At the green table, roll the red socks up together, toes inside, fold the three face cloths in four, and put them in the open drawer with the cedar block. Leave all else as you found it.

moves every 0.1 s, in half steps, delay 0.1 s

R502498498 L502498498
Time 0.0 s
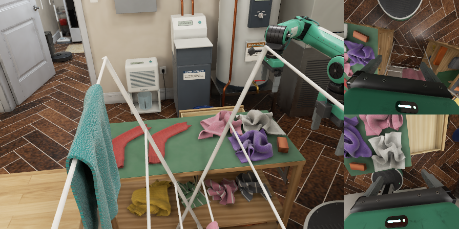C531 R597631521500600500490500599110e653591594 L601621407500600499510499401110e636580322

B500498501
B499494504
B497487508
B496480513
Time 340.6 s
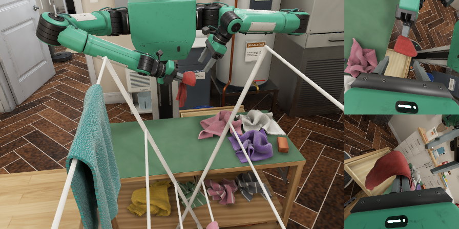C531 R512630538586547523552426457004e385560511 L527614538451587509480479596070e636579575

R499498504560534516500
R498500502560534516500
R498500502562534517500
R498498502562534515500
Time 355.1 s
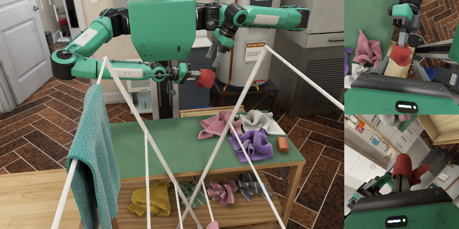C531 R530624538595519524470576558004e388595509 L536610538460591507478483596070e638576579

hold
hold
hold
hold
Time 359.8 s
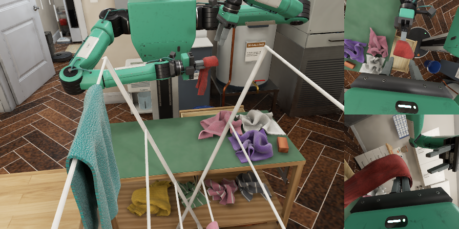C531 R538608540598492520495401486004e393617514 L544589540472596501480493598044e637568578

R507474504450506475500 L499498504498500498500
R502490502415512478500 L499496504498500498500
R497496504400514479500 L501496504498500498500
R497498504398514479500 L501498504498500498500
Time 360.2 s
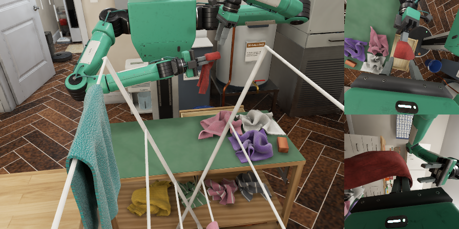C531 R539605540597486519479411540004e394622517 L544589541474597500480494598044e637567579

R498498502398514479500 L499498504498502498500
R498496502398514479500 L499496504499502496497e498490498
R497498504400514479500 L501496504
R497498504398516479500e500500500 L501498506498500498500
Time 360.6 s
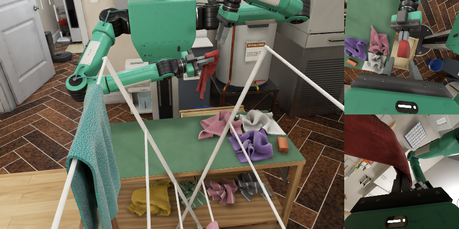C531 R539605540597486519477468592004e394625518 L545588541476597500481495598041e637566579

R499496504398516479500 L501498506498500498500
R499496504398514481500e502498498 L501496504498500498500
R499496506409512483500 L500496502498500498500
R498496508416512483500e501488494 L497498504
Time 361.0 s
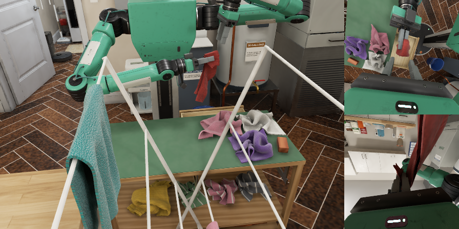C531 R539605539597486519489542590004e394624518 L546588541478597499481497598041e637566579

R498496508416512483500e502486492 L499498504498500498500
R499498506408512481500e500492498 L501498504499502496500
R497498505402514480500
R497496504392514478500 L497502504500500498500
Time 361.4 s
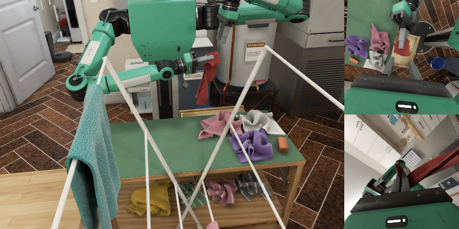C531 R539605540597486519505590544004e394624518 L546588542479598498482498598041e637565579

R497498504394514480500 L497506504
R497498504396516481500 L500508502498500498500
R497498504396516479500 L500508502
R497498504396514479500 L498508502498500498500
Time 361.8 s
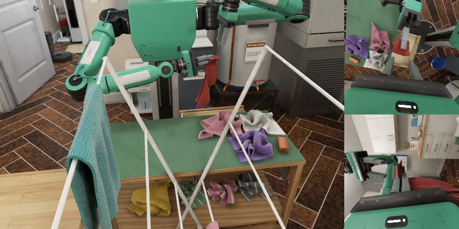C531 R539605540597486518520592466004e394624517 L546590542481598498482498598041e637566579

R498498502398514479500 L498508502
R498500502400514479500 L498506502498500498500
R498500502398516479500 L497506504
R498498502398516479500 L497506504498500498500
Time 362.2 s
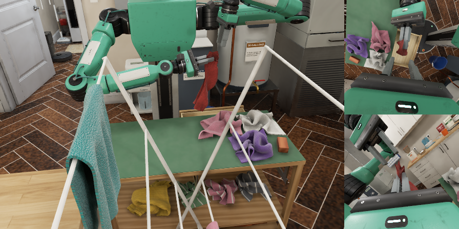C531 R539605540597486518523538410004e394623517 L546592542482598497482500598041e637566579

R497498504416512483500 L498506502
R497498504459506492500 L498502502500500498500
hold
R498498502 L498498502
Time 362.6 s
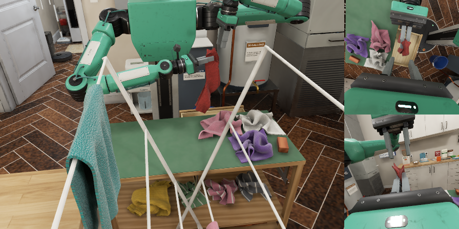C531 R539605540597486518518500402004e394624517 L546593542483599497481500598041e637567578

hold
hold
hold
hold
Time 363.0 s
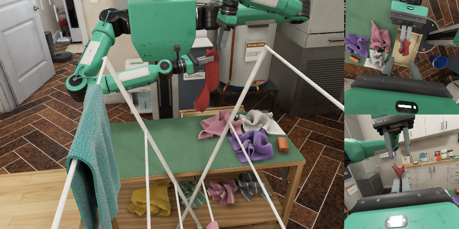C531 R539605540597486518518500402004e394624518 L547593542483599497482500598041e637567578

hold
hold
hold
hold
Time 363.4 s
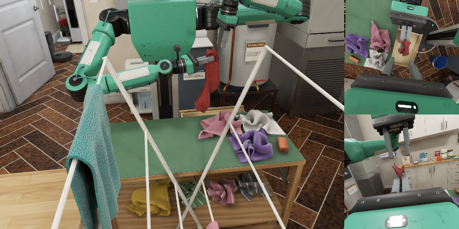C531 R539605540597486518518500402004e394624517 L547593542483599497481500598041e637567578

hold
hold
R498498502498500500500
hold
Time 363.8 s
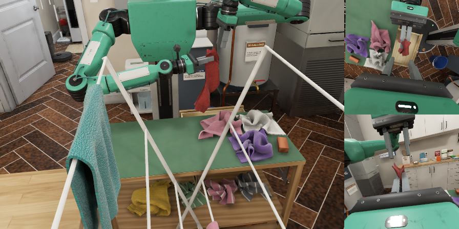C531 R539605540597486518519500402004e394624517 L547593542483599497481500598041e637567578

hold
hold
hold
hold
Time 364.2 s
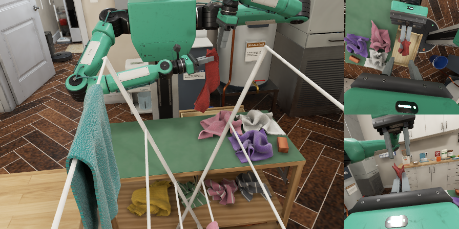C531 R539605540597486518519500402004e394623517 L547593542483599497481500598041e637567578

hold
hold
hold
hold
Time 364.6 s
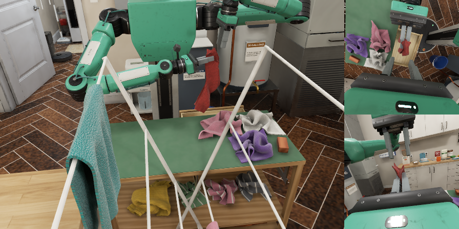C531 R539605540597486518519500402004e394623517 L547593542483599497481500598041e637567578

hold
hold
hold
L495510505500500498509
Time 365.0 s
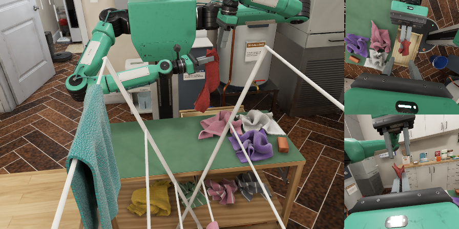C531 R539605540597486518519500402004e394623517 L547593542483599497482500598041e637567578

L493520507501500496519
L491524506501500496500
L491526506499500496500
L491528504
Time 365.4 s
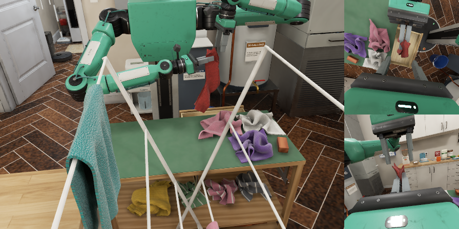C531 R539605540597486518519500402004e394623517 L545599543486599497482500598060e636568577

L493530503500500498500
L494532501
L492532498
L492532500
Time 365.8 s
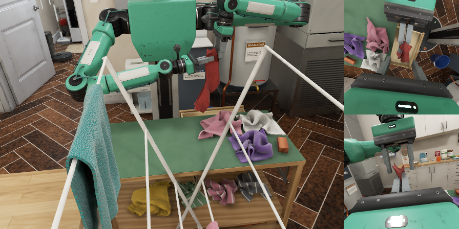C531 R539605540597486518519500402004e394623517 L544606542487599498482500598060e636571575

L494530501500500500482
L494518501
L496504499500500500475
L496498497
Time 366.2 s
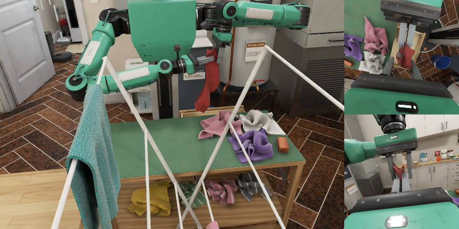C531 R539605540597486518519500402004e394623517 L543610542487599498482500598025e636573575

hold
hold
L498498502498500500487
hold
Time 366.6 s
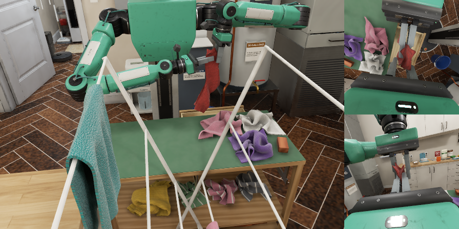C531 R539605540597486518519500402004e394623517 L543610541487599498482500598012e636573575

hold
L498498502500500500494
L498498502500500500494
hold
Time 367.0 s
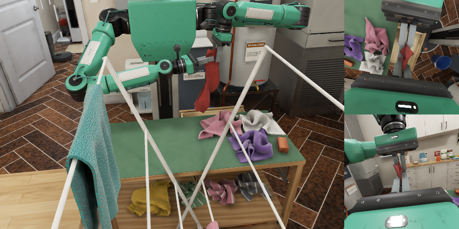C531 R539605540597486518518500402004e394624517 L543610542487599498482500598004e636573575

hold
hold
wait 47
R497498504500498500510
R497498504500498500509
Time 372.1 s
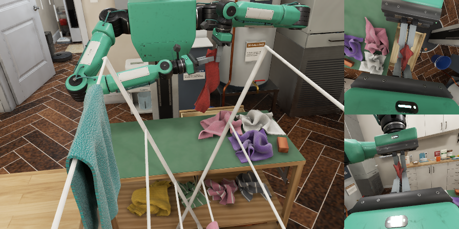C531 R539605540597486518518500402004e394623517 L543610542487599498482500598004e636573575

hold
hold
R498498502500500500513
hold
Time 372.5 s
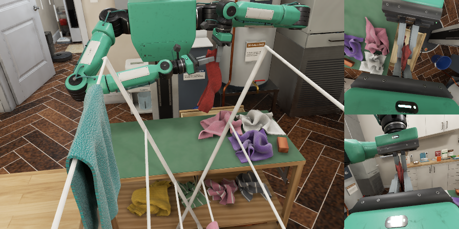C531 R539605540597486519519500402013e394623517 L543610541487599497482500598004e636573575

hold
hold
L500502502
L502510502
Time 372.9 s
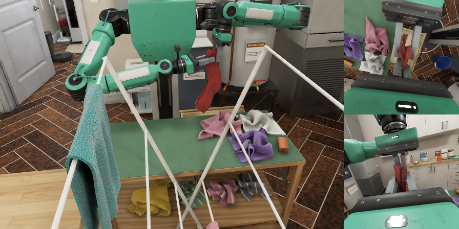C531 R539605540597486519519500402026e394623517 L543610541487599497482500598004e636573575

L504518503
L506520501
L506514501
hold
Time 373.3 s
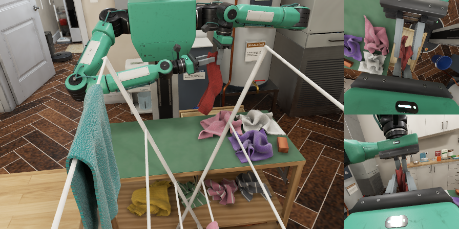C531 R539605540597486519519500402026e394623517 L545614541487599497482500598004e637575577

hold
hold
hold
hold
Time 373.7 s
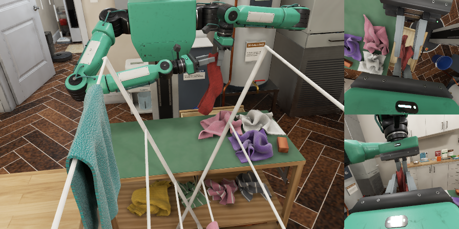C531 R539605540597486519519500402026e394623517 L545615541487599497482500598004e637575577

hold
hold
hold
hold
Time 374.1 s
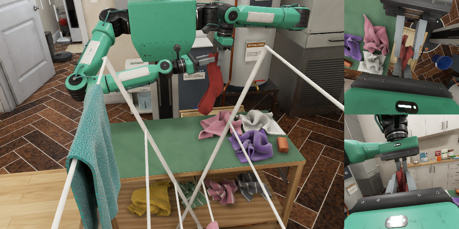C531 R539605540597486519519500402026e394623517 L545615541487599497482500598004e637575577

hold
R497498504500500500486 L498496502
R497498504500500500474 L498494500
L498494500
hold
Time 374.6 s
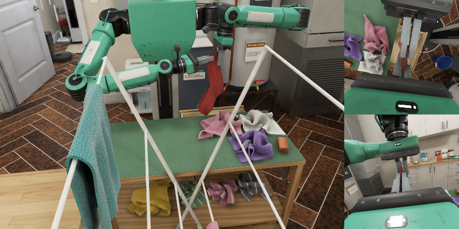C531 R539605540597486519519500402003e394623517 L545614541487599497482500598004e637575577

hold
hold
L498498502500500500513
L500498502500500500530
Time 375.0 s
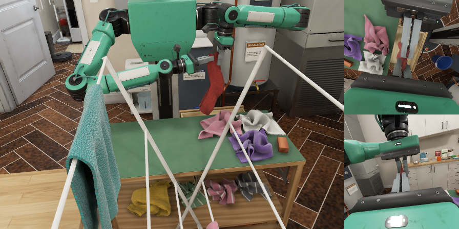C531 R539605540597486519519500402003e394623517 L545614541487599497482500598005e637575577

hold
L501494504500500500508
L507480506499500504500
L513466507500500508507e510488533
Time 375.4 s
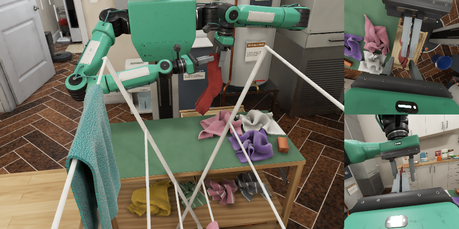C531 R539605540597486519519500402003e394623517 L546613541486599497482500598042e638574579

L515458505500500508500
L513456505500500510510
L510454502501500515500
R498498502504500501500 L506450499503500517510
